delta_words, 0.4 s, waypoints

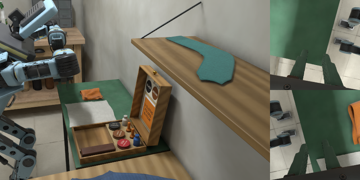R -382 722 1429, -2 98 18, 94 -5 34, 29. L -440 720 1602, 10 98 -15, -94 4 -35, 30. Base. Camera 799, 3 44 90, 100 -6 0

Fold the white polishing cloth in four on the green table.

R right 0 tipaway 0 L right 0 tipaway 0 B500482500
